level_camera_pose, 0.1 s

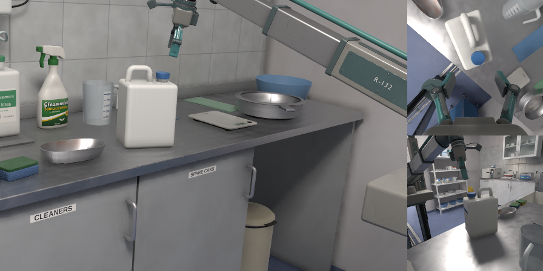R -76 198 1654, -18 98 13, -11 -15 98, 80. Camera 498, 2 26 96, 100 -9 0
R481549664482598513489485598080

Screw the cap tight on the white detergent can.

R487542660469593521492475596082
